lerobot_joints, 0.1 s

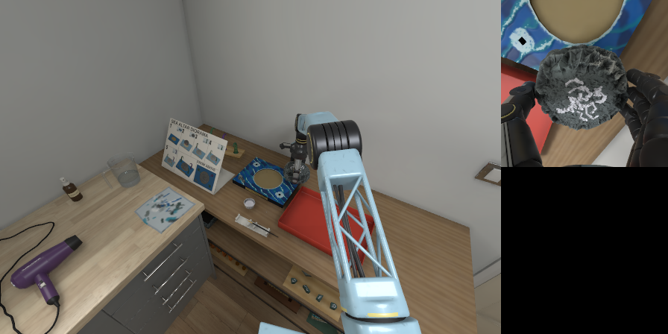R joints -17 62 -11 57 11 62 8, 923 180 109, -1 0 -100, 100 -2 -1, 140, tips 0 -85 175, 30 71 178, 0 79 178, -30 70 178. Torso joints 577. Base. Camera 22 222 896, 73 17 -66, 23 -97 0
{"j1.pos": -16.7, "j2.pos": 62.5, "j3.pos": -10.8, "j4.pos": 57.0, "j5.pos": 11.0, "j6.pos": 62.0, "j7.pos": 7.6, "grip.pos": 92, "thumb_x.pos": 0.0, "thumb_y.pos": -84.7, "thumb_z.pos": 175.2, "index_x.pos": 30.3, "index_y.pos": 71.5, "index_z.pos": 178.3, "middle_x.pos": 0.0, "middle_y.pos": 79.1, "middle_z.pos": 178.2, "ring_x.pos": -30.3, "ring_y.pos": 69.6, "ring_z.pos": 178.0, "t1.pos": 576.6, "forward.pos": 0.0, "left.pos": 0.0, "turn_left.pos": 0.0}

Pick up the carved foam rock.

{"j1.pos": -17.3, "j2.pos": 62.6, "j3.pos": -8.1, "j4.pos": 56.5, "j5.pos": 8.2, "j6.pos": 61.9, "j7.pos": -2.5, "grip.pos": 82, "thumb_x.pos": 0.0, "thumb_y.pos": -72.8, "thumb_z.pos": 177.9, "index_x.pos": 30.3, "index_y.pos": 65.2, "index_z.pos": 179.3, "middle_x.pos": 0.0, "middle_y.pos": 73.9, "middle_z.pos": 179.2, "ring_x.pos": -30.3, "ring_y.pos": 62.4, "ring_z.pos": 178.8, "t1.pos": 576.6, "forward.pos": 0.0, "left.pos": 0.0, "turn_left.pos": 0.0}
